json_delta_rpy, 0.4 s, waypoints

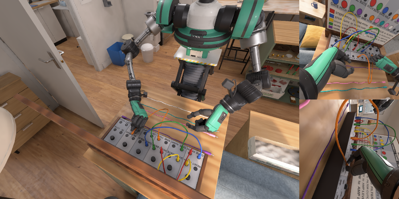R 638 -114 66, 76 -11 -64, 22 97 10, 0, tips 12 37 124, 16 56 125, 7 45 64, -10 43 57, -21 42 52. L 548 112 161, -3 -82 -57, -92 -20 33, 7, tips 15 -31 124, 16 -63 125, 7 -43 74, -10 -40 66, -22 -39 59. Base. Camera 877 145 635, -57 -37 -73, -46 88 -8

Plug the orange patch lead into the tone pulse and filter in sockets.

{"right": {"position": {"x": 0.1, "y": 0.1, "z": -3.5}, "rotation": {"roll": -0.1, "pitch": 0.8, "yaw": -0.1}, "thumb": {"thumb_x": 6.0, "thumb_y": 13.0, "thumb_z": -4.0}, "index": {"index_x": 2.0, "index_y": -11.8, "index_z": -4.1}, "middle": {"middle_x": -0.1, "middle_y": -0.1, "middle_z": -0.1}, "ring": {"ring_x": -0.9, "ring_y": 0.3, "ring_z": -1.0}, "little": {"little_x": 0.3, "little_y": 0.2, "little_z": -1.0}}, "left": {"position": {"x": 1.5, "y": 0.0, "z": -0.6}, "rotation": {"roll": 0.0, "pitch": 0.1, "yaw": 0.0}, "thumb": {"thumb_x": -0.1, "thumb_y": 0.1, "thumb_z": 0.0}, "index": {"index_x": 0.0, "index_y": 1.0, "index_z": 0.0}, "middle": {"middle_x": -0.1, "middle_y": 0.3, "middle_z": -0.5}, "ring": {"ring_x": 0.0, "ring_y": -0.2, "ring_z": -0.7}, "little": {"little_x": 0.2, "little_y": 0.0, "little_z": -0.2}}, "base": {"forward": 0.0, "left": 0.1, "turn_left": 0.0}}
